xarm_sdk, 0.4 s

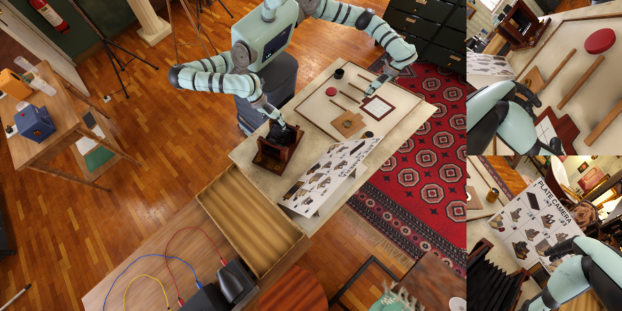R 459 -341 291, 0 0 -100, 98 17 0, 81, tips 13 -10 103, 18 89 104, 3 90 105. L 592 215 61, 0 -1 -100, 9 100 -1, 33, tips 13 -8 92, 13 -71 93, 5 -37 62. Base. Camera 807 -663 1037, -43 13 -89, 64 74 -20
right.set_servo_cartesian([458.6, -340.8, 291.5, 180.0, 0.2, 100.0])
right.set_gripper_position(850)
right.move_thumb(12.6, -10.4, 103.3)
right.move_index(17.8, 89.0, 104.3)
right.move_middle(3.4, 89.6, 105.3)
left.set_servo_cartesian([591.8, 215.4, 60.6, -179.4, -0.1, 174.7])
left.set_gripper_position(350)
left.move_thumb(12.9, -8.0, 92.4)
left.move_index(13.1, -70.9, 93.0)
left.move_middle(4.9, -36.6, 62.3)
base.move(0.0, 0.0, 0.0)

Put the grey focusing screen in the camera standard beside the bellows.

right.set_servo_cartesian([458.6, -341.2, 291.3, 179.9, 0.1, 100.0])
right.move_thumb(12.6, -10.3, 103.3)
left.set_servo_cartesian([592.3, 211.8, 26.2, -180.5, -0.2, 174.7])
left.set_gripper_position(349)
left.move_thumb(12.8, -7.7, 92.4)
left.move_index(13.1, -71.0, 93.0)
left.move_middle(4.9, -36.7, 62.4)
base.move(0.0, 0.1, 0.0)
